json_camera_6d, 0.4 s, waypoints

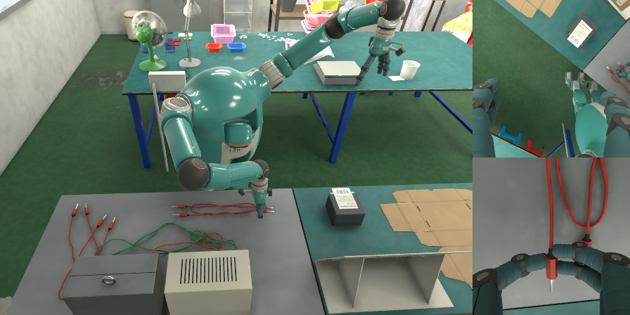R 99 222 1301, 8 76 64, 6 -65 76, 5, tips 0 -12 128, 12 9 129, -12 12 130. L 490 -294 1171, -2 76 65, -79 39 -47, 126, tips 0 75 145, 12 -74 147, -12 -74 147. Base. Camera 1052, 2 -76 -65
{"right": {"position": [0.099, 0.222, 1.301], "rotation": [-0.995, 0.017, 0.097, 0.063, -0.645, 0.761], "gripper": 0.005, "thumb": [0.000, -0.012, 0.128], "index": [0.012, 0.009, 0.129], "middle": [-0.012, 0.012, 0.130]}, "left": {"position": [0.490, -0.294, 1.171], "rotation": [0.611, 0.524, -0.594, -0.792, 0.386, -0.474], "gripper": 0.126, "thumb": [0.000, 0.075, 0.145], "index": [0.012, -0.074, 0.147], "middle": [-0.012, -0.074, 0.147]}, "base": [0.000, 0.000, 0.000]}

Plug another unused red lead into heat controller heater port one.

{"right": {"position": [0.098, 0.198, 1.277], "rotation": [-0.993, 0.000, 0.117, 0.090, -0.644, 0.759], "gripper": 0.000, "thumb": [0.000, 0.011, 0.111], "index": [0.012, -0.011, 0.116], "middle": [-0.012, -0.010, 0.116]}, "left": {"position": [0.490, -0.294, 1.171], "rotation": [0.610, 0.523, -0.594, -0.792, 0.386, -0.473], "gripper": 0.126, "thumb": [0.000, 0.075, 0.145], "index": [0.012, -0.074, 0.147], "middle": [-0.012, -0.074, 0.147]}, "base": [0.000, 0.000, 0.000]}
